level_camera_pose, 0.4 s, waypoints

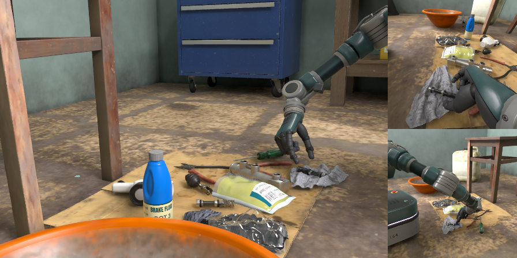R 308 368 1142, 33 84 -42, -79 0 -62, 33, tips 15 13 125, 15 80 125, 6 44 74, -10 40 66, -21 39 59. Camera 424, 0 24 97, 100 2 0
R577592536533584458421500438033t500500500i500500500m500500500r500500500l500500500

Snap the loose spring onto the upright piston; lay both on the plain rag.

R575577538533584458421500438033
